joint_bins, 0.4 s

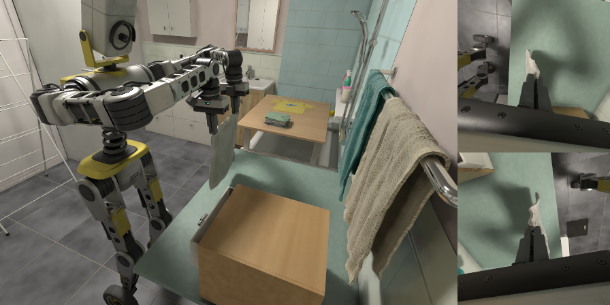R joints 99 8 -81 90 -85 95 -6, 411 50 1124, 8 7 -99, -100 2 -7, 3. L joints 117 61 -103 113 -79 92 136, 412 268 1124, 10 1 -99, 99 -8 10, 3. Torso joints 480. Base. Camera 735 -628 1466, -31 81 -50, 92 38 4

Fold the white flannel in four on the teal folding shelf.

118 132 120 140 119 119 135 0 117 135 123 140 116 116 137 8 128 128 128 128
